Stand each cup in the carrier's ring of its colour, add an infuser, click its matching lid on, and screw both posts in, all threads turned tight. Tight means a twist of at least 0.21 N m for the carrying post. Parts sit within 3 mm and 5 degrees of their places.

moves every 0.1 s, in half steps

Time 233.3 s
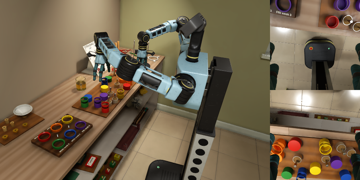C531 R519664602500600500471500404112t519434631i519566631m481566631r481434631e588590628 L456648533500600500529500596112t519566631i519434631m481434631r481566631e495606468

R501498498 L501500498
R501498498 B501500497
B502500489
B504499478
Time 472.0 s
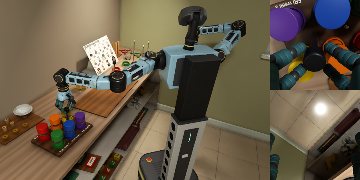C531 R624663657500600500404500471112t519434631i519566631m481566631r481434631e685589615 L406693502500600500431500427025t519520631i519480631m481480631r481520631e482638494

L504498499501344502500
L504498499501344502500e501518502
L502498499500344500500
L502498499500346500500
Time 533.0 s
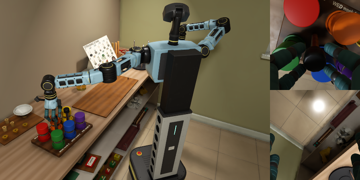C531 R603663674500600500404500471112t519434631i519566631m481566631r481434631e664589633 L395693481500600500500500600026t519521631i519479631m481479631r481521631e468630504

L502498499500354500500
L502498501498354501500
L502498501498354501500
L502498501499354502500e503502497
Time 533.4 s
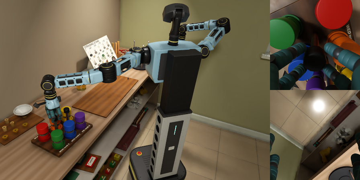C531 R603663674500600500404500471112t519434631i519566631m481566631r481434631e664590632 L395692481500600500437500578025t519520631i519480631m481480631r481520631e468630504

L502498499501354502500
L502498499501356502500
L502500499501356502500
L502500499500356500500
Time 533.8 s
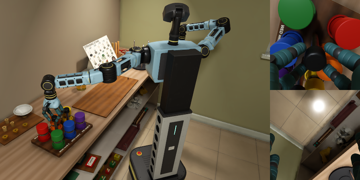C531 R603663674500600500404500471112t519434631i519566631m481566631r481434631e664589633 L395692481500600500401500511025t519520631i519480631m481480631r481520631e468630504

L502498499500354500500e499502502
L502498499500354500500
L502498501501354502500
L502498501501354502500
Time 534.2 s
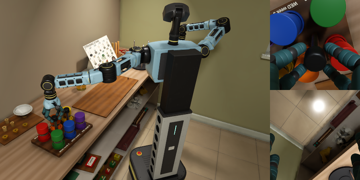C531 R603663674500600500404500471112t519434631i519566631m481566631r481434631e664589633 L395693481500600500428500430025t519520631i519480631m481480631r481520631e468630504

L502498501501354502500
L502498499500354500500e499504502
L502498499500356500500
L502498499500356500500
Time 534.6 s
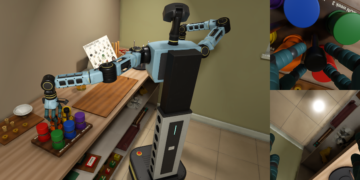C531 R603664674500600500404500471112t519434631i519566631m481566631r481434631e664589633 L395692481500600500499500400025t519520631i519480631m481480631r481520631e468630504

L502498499501354502500
L502498499501354502500
L502498499501354502500e502502499
L502498499501354502500
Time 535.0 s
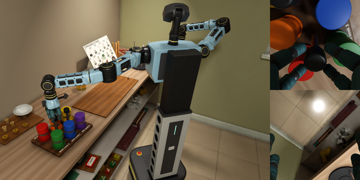C531 R603663674500600500404500471112t519434631i519566631m481566631r481434631e664589633 L395692481500600500562500422025t519520631i519480631m481480631r481520631e468630504

L502500501501354502500
L502500501500362500500
L502498499500398500500
L502498499
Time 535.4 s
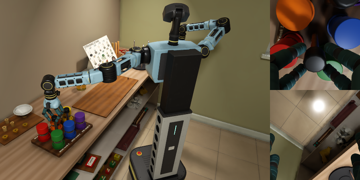C531 R603663674500600500404500471112t519434631i519566631m481566631r481434631e664589633 L395693481500600499599500487025t519520631i519480631m481480631r481520631e468630504

hold
hold
hold
hold
L502498499500502500500t500496500i500504500m500505500r500496500
